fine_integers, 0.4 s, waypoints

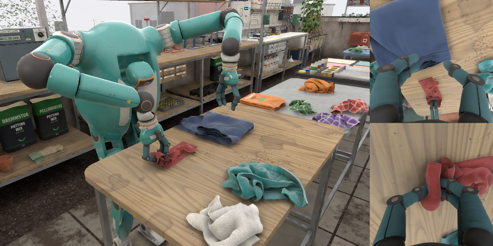R 397 -129 823, -1 20 -98, -6 98 20, 8, tips 0 -9 139, 12 16 143, -12 15 143. L 440 221 952, 0 0 -100, 97 -23 0, 49, tips 0 34 146, 12 -33 147, -12 -32 147. Base. Camera 1053 -641 1317, -65 65 -39, 71 71 -1
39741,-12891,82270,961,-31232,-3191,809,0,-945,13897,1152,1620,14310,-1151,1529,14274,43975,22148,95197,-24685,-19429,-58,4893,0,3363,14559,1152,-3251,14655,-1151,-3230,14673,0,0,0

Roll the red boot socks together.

39720,-12498,82126,944,-31118,-3647,999,0,-1284,14254,1151,1371,14466,-1152,1396,14427,43973,22112,95194,-24684,-19427,-58,4908,0,3344,14562,1152,-3278,14657,-1152,-3256,14674,-4,-10,-1
